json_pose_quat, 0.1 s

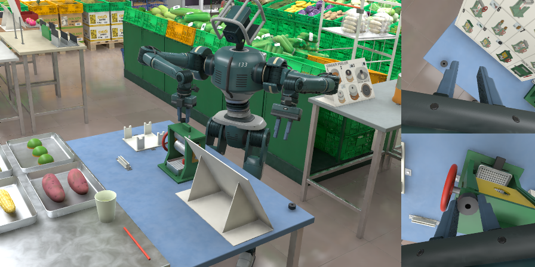R 426 -101 1079, 0 0 -100, -1 100 0, 30. L 566 416 1165, 43 -1 -90, -4 -100 -1, 31. Base. Camera 2138 851 1861, -82 -41 -40, -46 89 3
{"right": {"position": [0.426, -0.101, 1.079], "rotation": [0.001, -0.007, 1.000, -0.002], "gripper": 0.030}, "left": {"position": [0.566, 0.416, 1.165], "rotation": [0.001, 0.975, -0.021, 0.220], "gripper": 0.031}, "base": [0.000, 0.000, 0.000]}

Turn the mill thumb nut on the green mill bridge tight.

{"right": {"position": [0.425, -0.100, 1.078], "rotation": [0.001, 0.244, 0.970, -0.002], "gripper": 0.020}}
